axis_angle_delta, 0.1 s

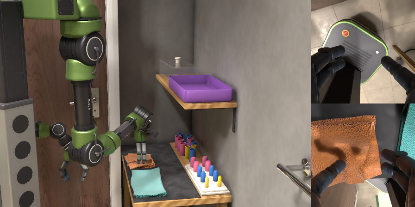R 470 -151 789, 2 2 -100, -68 -73 -3, 54, tips 0 -36 146, 12 35 147, -12 35 147. L 258 60 703, 0 0 -100, 45 -89 0, 56, tips 0 37 145, 12 -36 147, -12 -36 146. Base. Camera -868 -1265 1480, 77 59 -24, 61 -79 0

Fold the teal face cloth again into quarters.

right position: -0.4 -0.4 0.0; rotation: -0.75 0.66 0.00 3.8; gripper: 6.1; thumb: 0.0 -0.4 0.0; index: 0.0 0.4 0.0; middle: 0.0 0.4 0.0
left position: 0.0 0.0 0.0; index: 0.0 -0.1 0.0; middle: 0.0 0.0 0.0
